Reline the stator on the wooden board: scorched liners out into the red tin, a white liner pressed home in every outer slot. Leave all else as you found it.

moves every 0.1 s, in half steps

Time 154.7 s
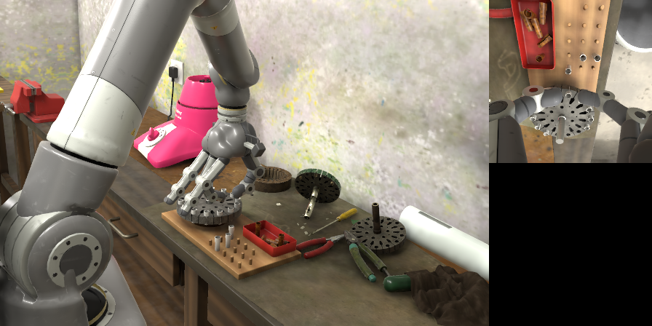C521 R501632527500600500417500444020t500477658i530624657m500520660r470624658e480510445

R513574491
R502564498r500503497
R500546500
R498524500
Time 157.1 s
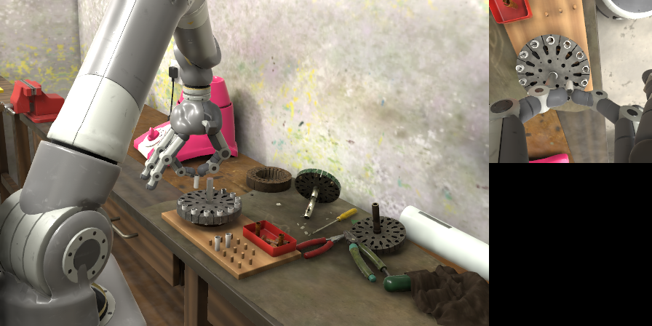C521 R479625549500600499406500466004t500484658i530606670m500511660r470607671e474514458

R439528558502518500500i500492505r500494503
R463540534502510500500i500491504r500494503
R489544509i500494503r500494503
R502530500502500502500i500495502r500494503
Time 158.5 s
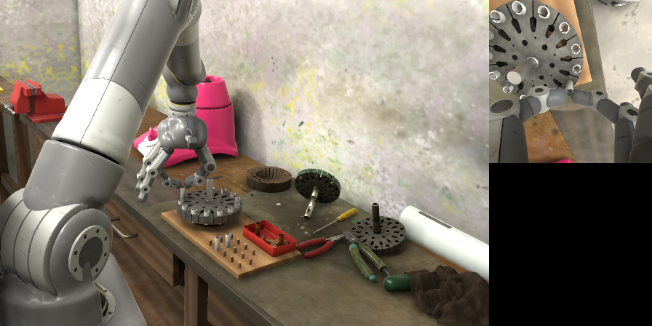C521 R472636555500600500404500473004t500484658i530595676m500511660r470594676e473521467

R500512500
R500510500
R500510500
R500510500
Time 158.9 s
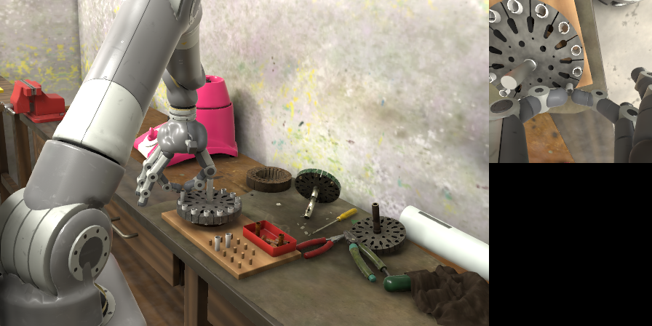C521 R472639555500600500404500473004t500484658i530595676m500511660r470594676e474522468

R500510500
R500510500
R498510500
R500512500
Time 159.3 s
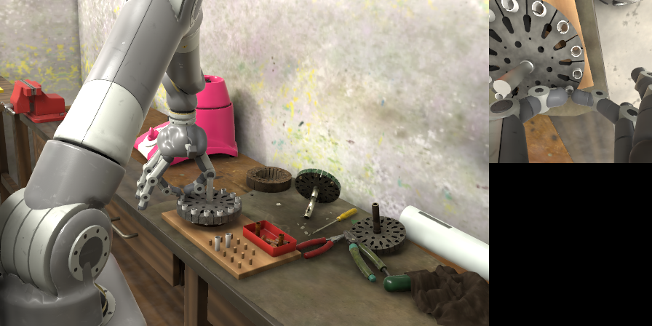C521 R472641555500600500404500473004t500484658i530595676m500511660r470594676e474523469

R500514500
R500518500
R500520498
R500498500
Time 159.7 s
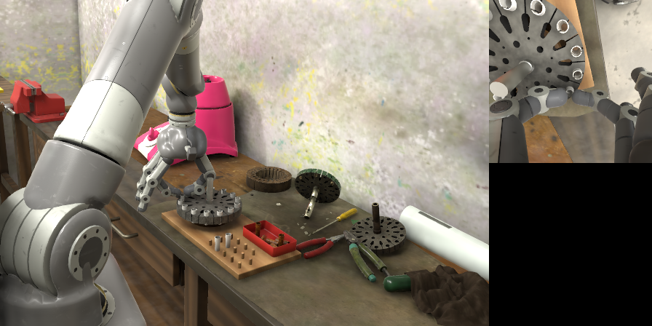C521 R472642555500600501404500473005t500484657i530595676m500512659r470594676e474523469

hold
hold
hold
hold
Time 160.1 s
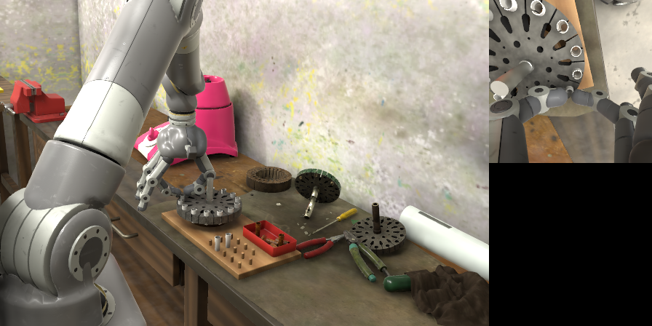C521 R472642555500600500404500473004t500484658i530595676m500511660r470594676e474523469

hold
R500500500t500503498m500495497
R500498500t500501500m500499500
R500496500t500499500m500501500
R500490500t500497500m500503500
R500466498t500496500m500504500
R504440496500502500500t500494500i500513493m500508500r500513494
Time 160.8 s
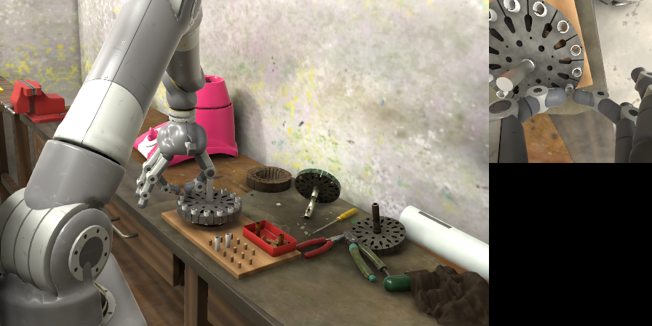C521 R472638555500600500404500472009t500481658i530595676m500514660r470594676e473522468

R516424478500508500500i500517491m500507500r500520489
R530428457498514500500i500517490
R548450435498522500500t500499500i500515489r500515489
R560476420500528500500i500513490r500511492
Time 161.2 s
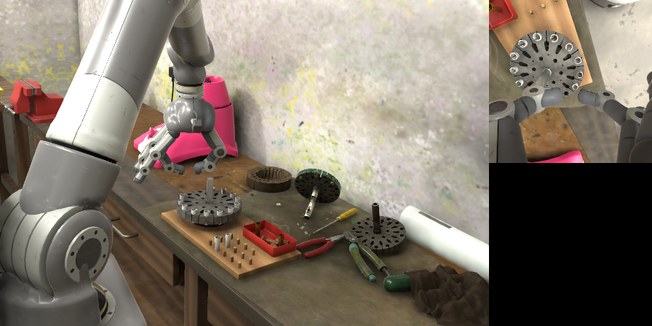C521 R479624546500600500401500483020t500477658i530614665m500520660r470614665e472513457

R564498411500532500500r500509494
R564514411498532500500i500506496r500506496
R562532417498530500500
R557548424498526500500r500501499
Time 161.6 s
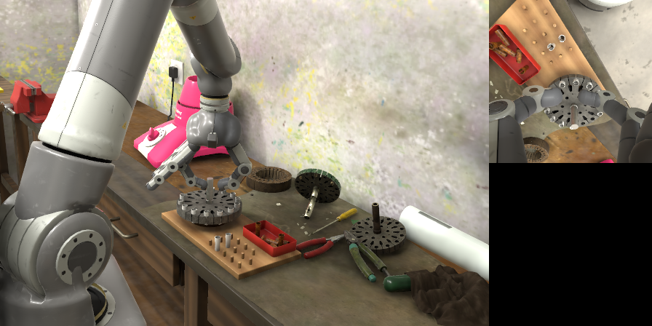C521 R493627527500600501400500507020t500477658i530625657m500520660r470624658e472507445

R544562437498522500500r500501499
R532570455500516500500i500502498
R518564476500508500500i500502498
R507550489
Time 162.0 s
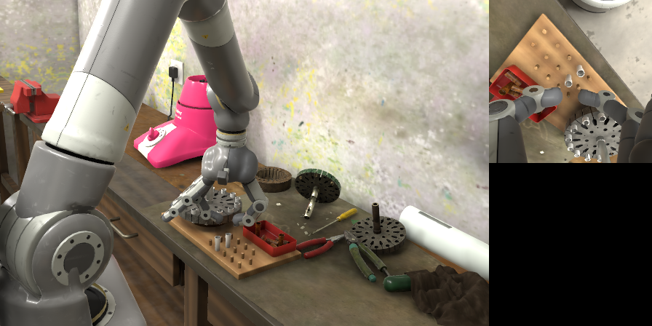C521 R500641517499600500402499519020t500477658i530623659m500520660r470623659e477509445

R502526498
R500508500i500503497
hold
hold
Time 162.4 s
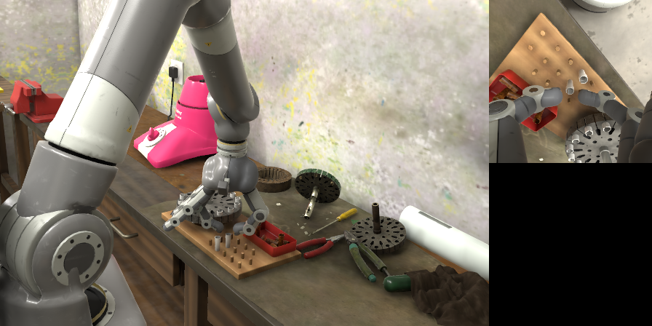C521 R501644517500600500402500519020t500477658i530623659m500520660r470623659e478510446

R498506500t500505500i500502498m500495500
R498512500
Rt500505500m500495500
Rt500504500m500495500
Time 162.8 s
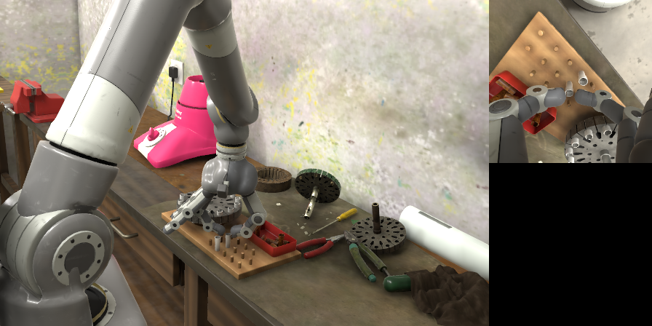C521 R500646517500600500402500519010t500482658i530622660m500515660r470623659e479510447

Rt500503500m500495500
Rt500503500m500495500
Rt500504500m500495500
R500496500t500500499m500498499
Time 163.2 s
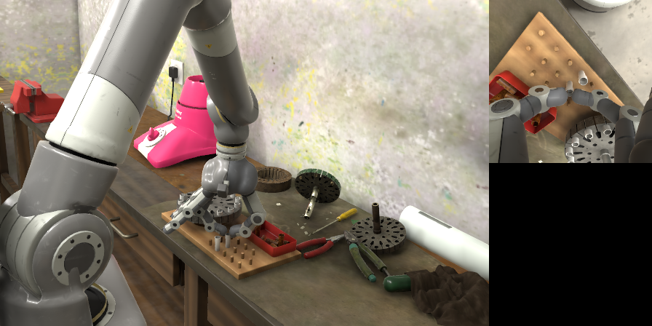C521 R500646517500600500402500519005t500484659i530622660m500512661r470623659e478510447

R500474500t500502498i500501499m500496497r500499500
R498446502t500504497i500497502m500493495r500496504
R488426521t500505497i500493505r500492506
R474424545t500506497i500493506m500492496r500492506
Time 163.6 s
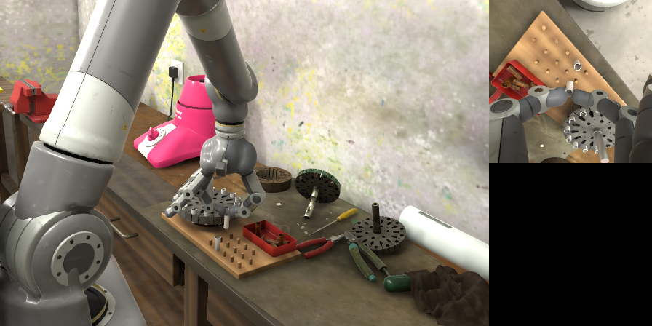C521 R499633520500600501402500519005t500483659i530613667m500512660r470616664e475507443

R463442570i500496503r500492506
R454462585i500498501r500492505
R449478594i500498502r500493505e492524557
R447486598i500496502r500494503
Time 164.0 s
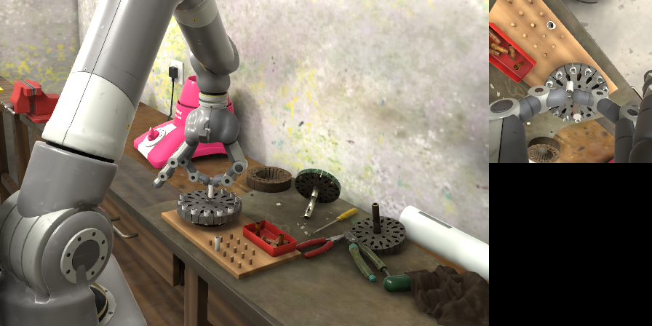C521 R488625539500600500402500519005t500483659i530610669m500512660r470607671e473510451

R447494596r500495503
R451504593i500499501r500497501
R454518583r500496502
R463530568
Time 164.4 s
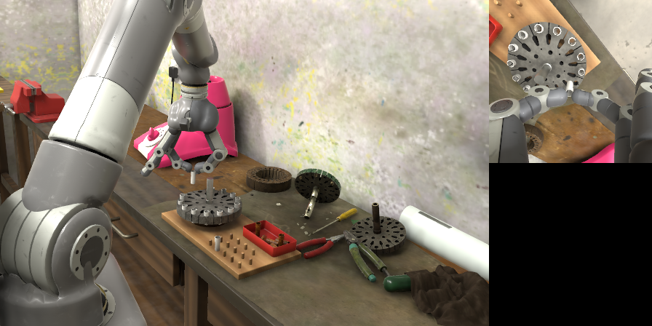C521 R477628558500600499402500519005t500483659i530605672m500512660r470602673e471519466

R480538538r500495502
R493540511
R502528498r500496502
R502514498
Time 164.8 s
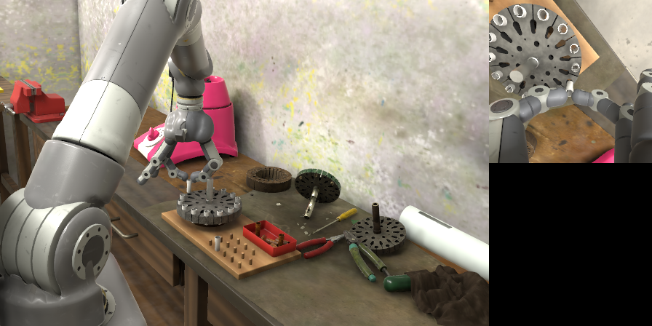C521 R476635561500600500402500519005t500483659i530606672m500512660r470597675e472524472

hold
hold
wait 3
R502500500
R502502500
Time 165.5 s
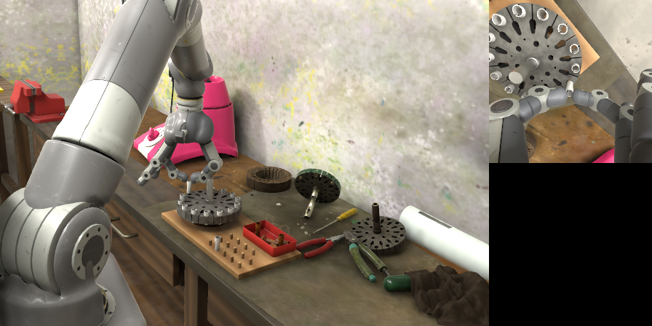C521 R476635561500600500402500519005t500483659i530606672m500512660r470596676e472524472

R502506500
R500510500
R500510500
R500510500
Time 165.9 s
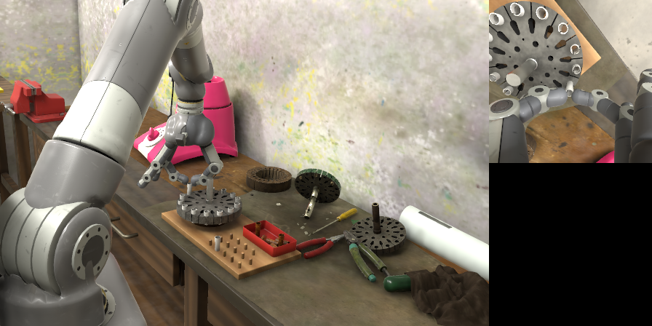C521 R476637561500600500402500519005t500483659i530606672m500512660r470596676e472525472

R500512500
R500512500
R500510500
R500510498
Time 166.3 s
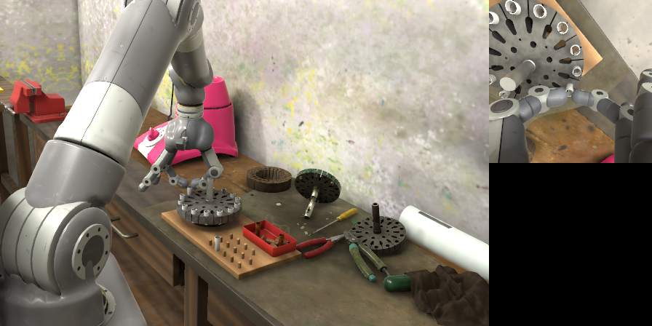C521 R476639562500600500402500519005t500483659i530606672m500512660r470596676e472526473

R500512498
R500512500
R500510500
R500512500
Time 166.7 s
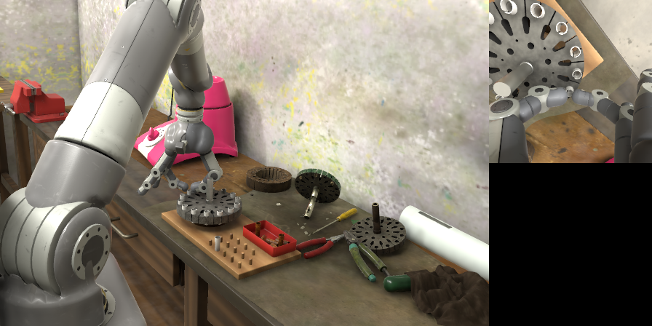C521 R476641561500600500402500519005t500484658i530606672m500512660r470596676e473527474

R500516500
R500518500
R500500500
hold
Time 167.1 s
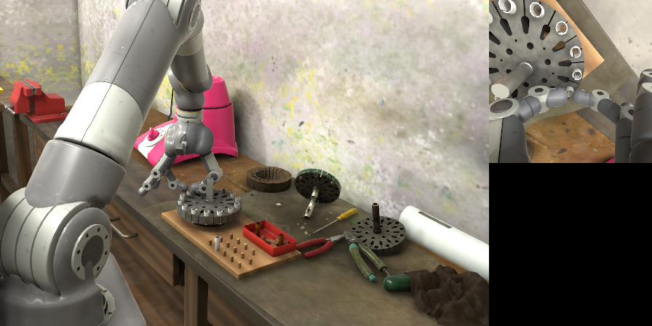C521 R476641562500600500402500519005t500484658i530606672m500512660r470596676e473527474

hold
hold
hold
hold
R500500498t500503498i500501499m500495498r500499500
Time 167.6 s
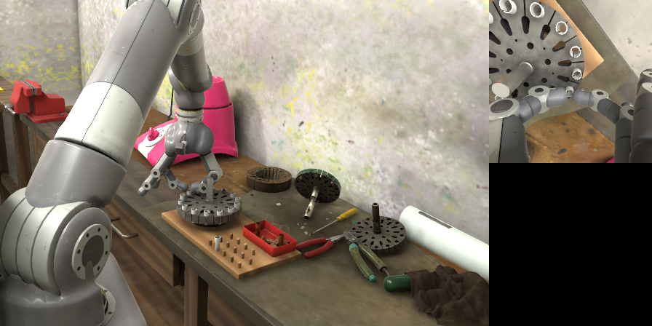C521 R476641562500600500402500519005t500484658i530606672m500512660r470596676e473527474

R500498498t500501500i500501500m500499500r500499500
R500496500t500499500i500501500m500501500r500501500
R500490500t500497500m500503500r500501500
R500468500t500495500m500504500
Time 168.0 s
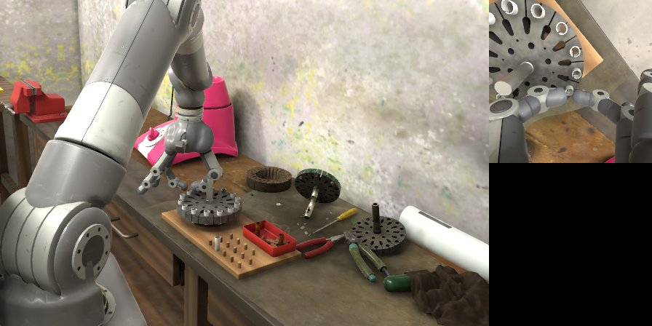C521 R476640561500600500402500519008t500482658i530606672m500514660r470596676e473526473

R502444498t500494500i500507495m500508500r500511494
R507424485500502500500i500512492r500517490
R513416469500506500500i500509494r500516490
R522434440498508500500i500511491r500515489
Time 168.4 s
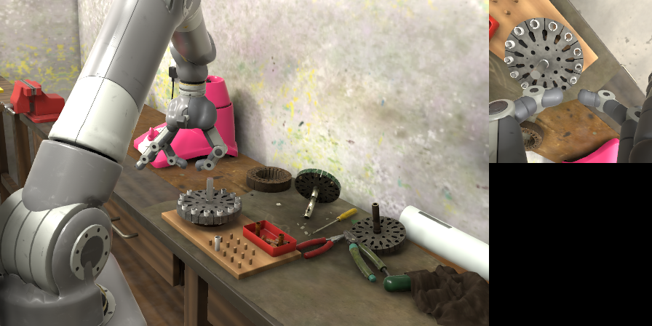C521 R478623557500600501402500522020t500477658i530615665m500520660r470612667e471519466

R532462414498510500500i500509492r500513490
R538486402498512500500i500508493r500510492
R538500400498512500500
R537516404498512500500
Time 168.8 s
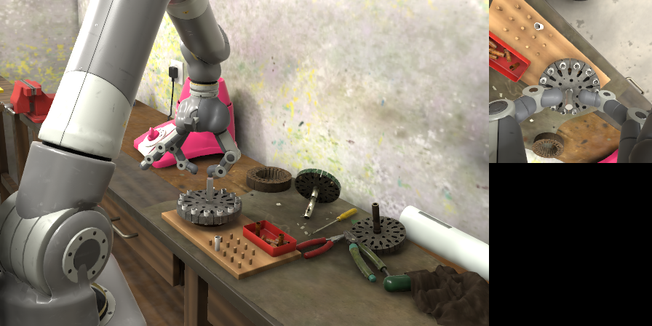C521 R486621535500600501405500530021t500477658i530624658m500521660r470624658e470509450

R537528406500512500500i500501499
R535544412500512500500r500501499
R530556421498510500500
R522568441498508500500
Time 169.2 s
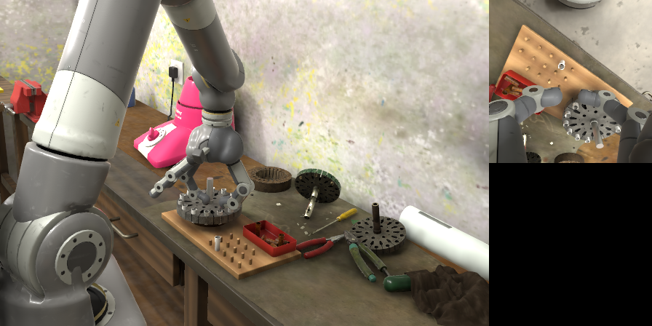C521 R493632517500600501407500538021t500477658i530624657m500521660r470624657e469505440

R516572460
R508562477
R503546492
R500526498
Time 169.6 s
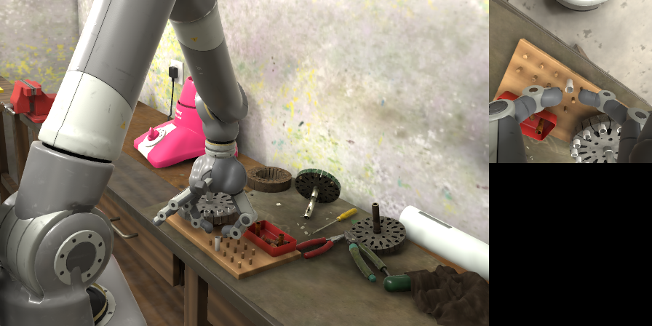C521 R495644513500600500408500539021t500477658i530624657m500521660r470625657e474507444

R500508500500502500500
hold
R500498500
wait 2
R500506500t500505500m500495500
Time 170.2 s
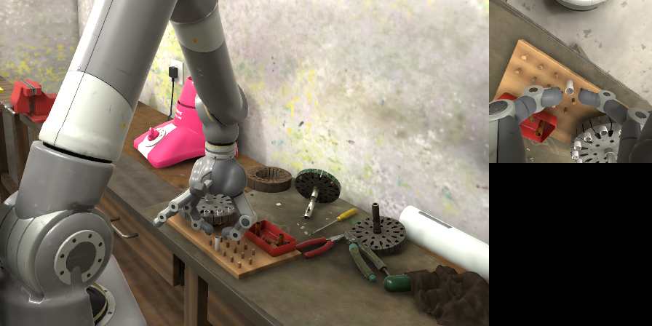C521 R495644513500600500408500540021t500477658i530624657m500521660r470625657e474507444

R500510502
R500508500t500505500m500495500
R500502500t500504500m500495500
Rt500504500m500495500
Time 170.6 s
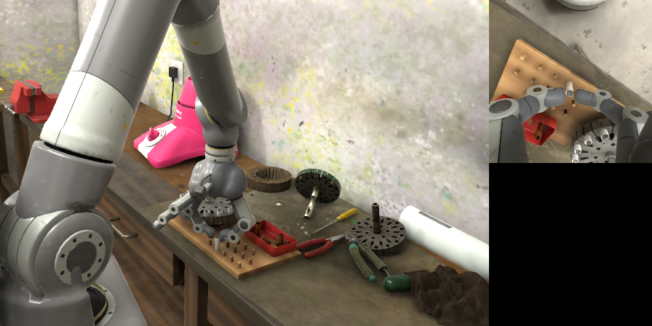C521 R495646513500600500408500540010t500482658i530624657m500515660r470625657e474508445

Rm500495500
Rt500504499m500494499
R500494500t500500499m500499499
R502472500t500502498i500499501m500497498r500498501
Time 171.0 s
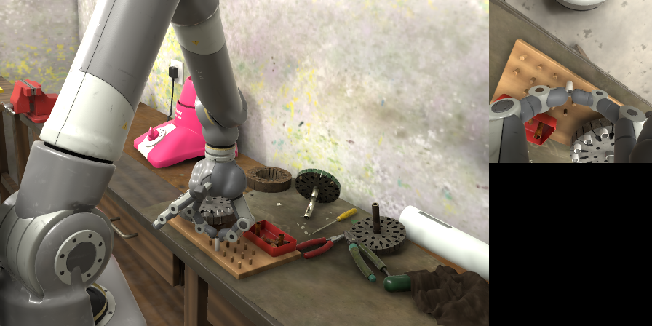C521 R495645513500600500408500540004t500484659i530624657m500511661r470625657e474508445

R500444502t500503497i500494505m500494496r500494505
R495418515t500505497i500493506m500492496r500493506
R491408533500504500500i500492506r500492506
R486418560498508500500i500492506r500492506
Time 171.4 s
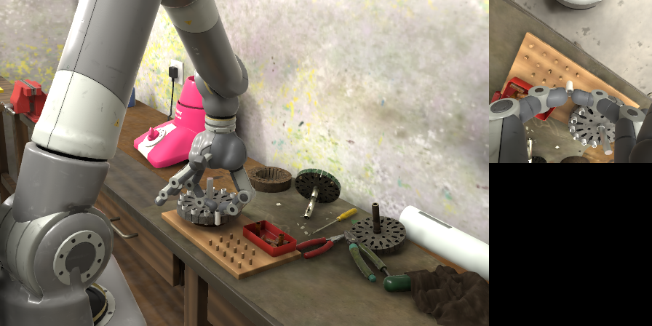C521 R494629517500600501409500541004t500484658i530618663m500511660r470617663e469504439

R480436582498510500500i500492506r500492506
R478456599498510500500i500492505r500492505
R474472603500510500500i500492505r500492505e505530568
R473486607500512500500i500492505r500492505
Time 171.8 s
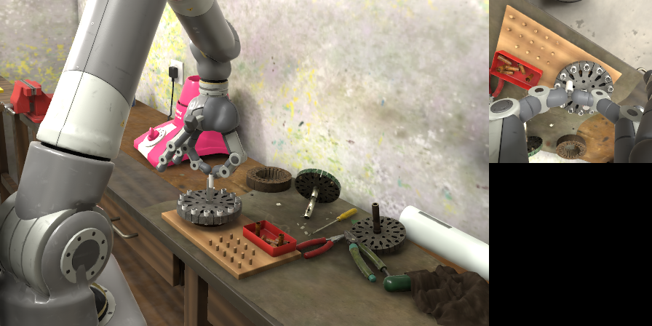C521 R489618537500600500412500548004t500484658i530608669m500511660r470607669e470508449

R473496607500512500500i500492505r500492505
R475510607502512500500i500492504r500492504
R476524601502512500500i500493503r500493504
R481548574502508500500i500495502r500494503
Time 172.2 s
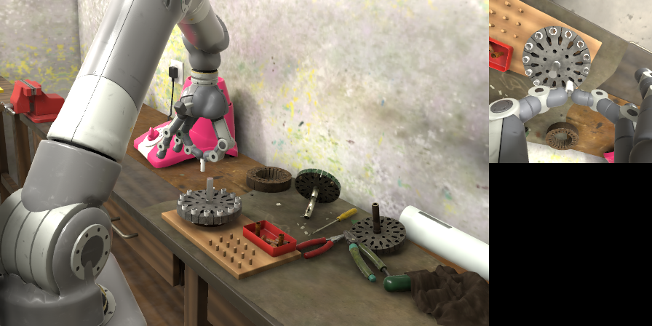C521 R483620560500600499417500556004t500484658i530598675m500511660r470598675e471520467

R490568543502504500500
R498564518
R500550504
R500532498
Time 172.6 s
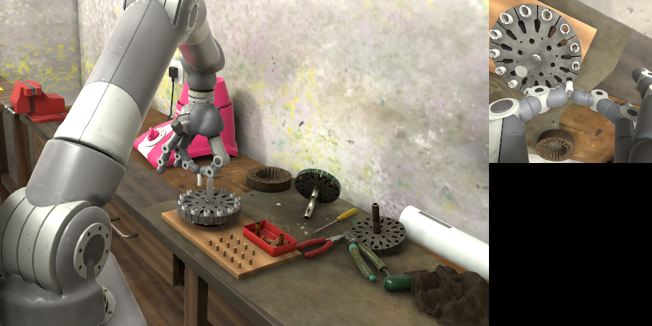C521 R482633566500600499418500557004t500484658i530596675m500511660r470595676e472528475

R500514498
R500504500
hold
hold
hold
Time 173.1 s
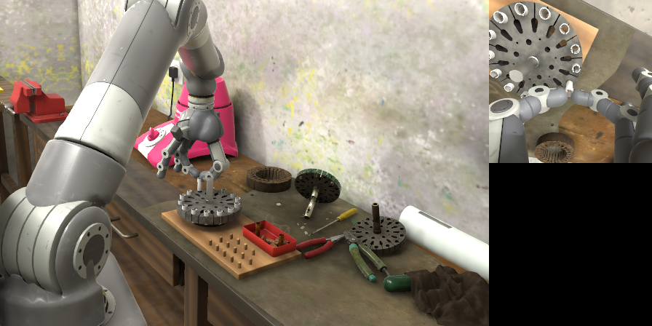C521 R482635566500600500418500557004t500484658i530596675m500511660r470595676e472528475

hold
R502500500
R502502500
R502506500
R500510500
R500512500
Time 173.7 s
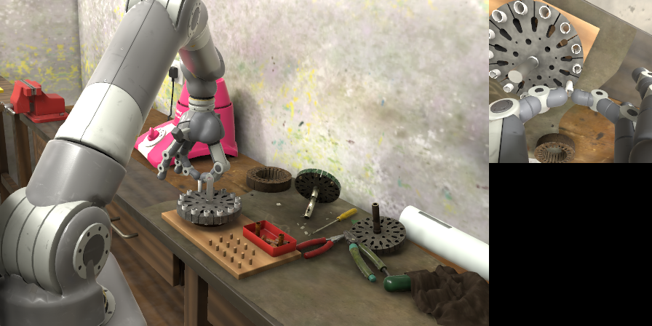C521 R482636566500600500418500557004t500484658i530596675m500511660r470595676e472529476

R500510500
R500510500
R500510498
R500510498
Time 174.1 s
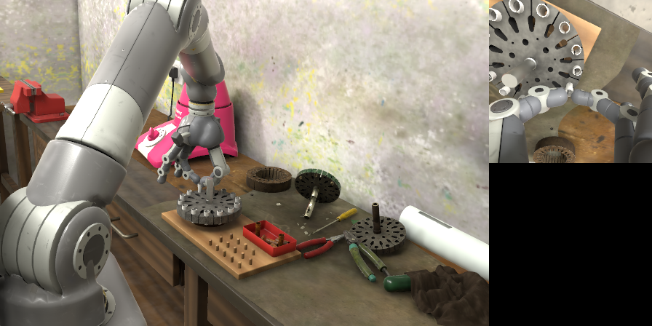C521 R482639566500600500418500557004t500484658i530596675m500511660r470595676e473529476

R500510500
R500512500
R500512500
R500510500
